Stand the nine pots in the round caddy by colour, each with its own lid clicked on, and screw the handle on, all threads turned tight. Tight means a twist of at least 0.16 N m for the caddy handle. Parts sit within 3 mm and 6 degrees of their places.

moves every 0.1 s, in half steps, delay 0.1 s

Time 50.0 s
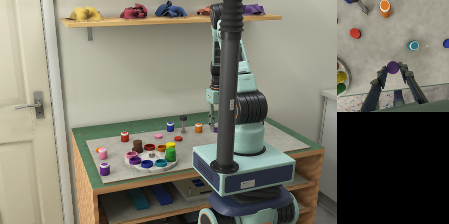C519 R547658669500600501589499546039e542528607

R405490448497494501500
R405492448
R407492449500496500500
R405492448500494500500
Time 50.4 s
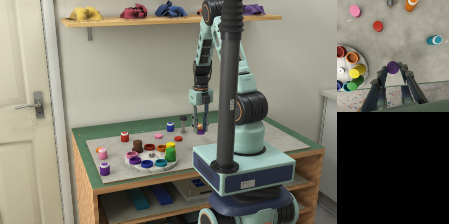C519 R526656657501600500587499549039e535524598

R407494449
R405496448499496502500e465496466
R404498449499494502500
R405498448500494500500
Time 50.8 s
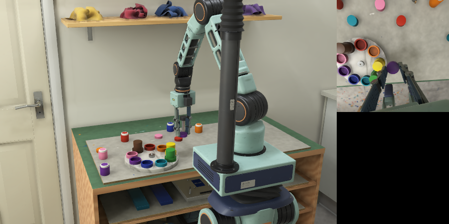C519 R505655646500600500585499552039e528522590

R405500448500496500500
R405500448499496502500
R407502449499494502500
R407504449500494500500
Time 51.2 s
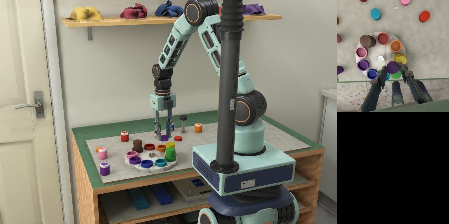C519 R484655634500600500583499555039e520523584

R405506448500496500500
R404506449499496502500
R406506451499494502500
R407508449
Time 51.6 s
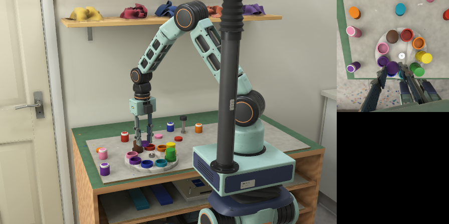C519 R463656623501600500581499558039e511526580

R405510448501496503500
R404512447501494503500
R406514451500494500500
R412516452500494500500e449540475
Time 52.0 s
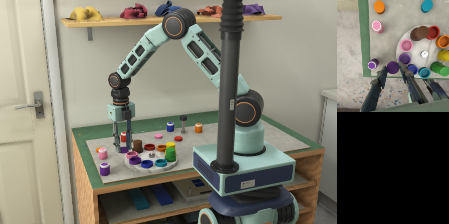C519 R442658611501600500579499561039e501532575

R419520456
R440522467501498503500
R462522481
R482512491
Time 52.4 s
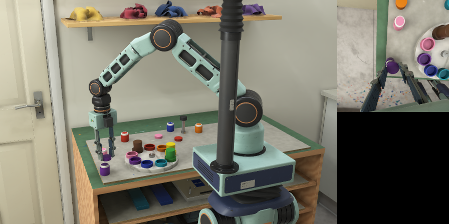C519 R427663603501600501577499563039e491541571

hold
hold
R502500501
hold
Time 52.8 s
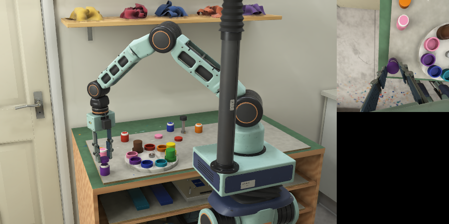C519 R425664602500600500577500563039e489542571

hold
R502510501
R503520499498498499500
R503524499
R500520500500500500500
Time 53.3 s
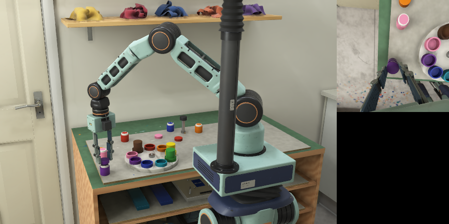C519 R426666602500600500577500564039e489543572

R500520500
R500524500
R500526500
R502534501
